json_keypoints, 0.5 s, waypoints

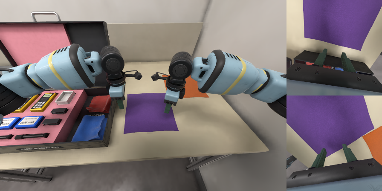R 506 -118 62, 0 2 -100, 94 -33 0, 53. L 517 101 77, 1 0 -100, -100 -6 -1, 46. Base. Head 0 45. Camera 218 0 422, 71 0 -71, 0 -100 0
{"right": {"points": [505.8, -120.4, 182.2, 471.4, -106.4, 62.3, 540.6, -130.5, 62.1]}, "left": {"points": [515.6, 100.4, 196.8, 483.9, 98.5, 76.4, 549.6, 102.6, 77.1]}, "base": [0.0, 0.0, 0.000], "head": [0.000, 0.787]}

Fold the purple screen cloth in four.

{"right": {"points": [534.9, -138.9, 175.2, 501.0, -139.1, 55.3, 568.1, -135.9, 55.2]}, "left": {"points": [522.2, 81.0, 179.9, 489.4, 78.8, 59.9, 555.1, 83.5, 59.9]}, "base": [0.1, 0.1, 0.000]}
